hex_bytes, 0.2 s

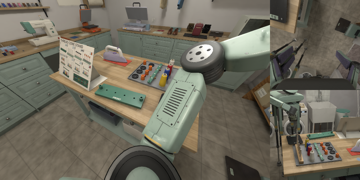R 441 205 37, 0 100 0, 98 0 -18, 120. Base. Head 11 44. Camera 1351, 0 70 72, 100 0 0

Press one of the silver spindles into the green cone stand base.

8008008008008008000007CE6278A6800800
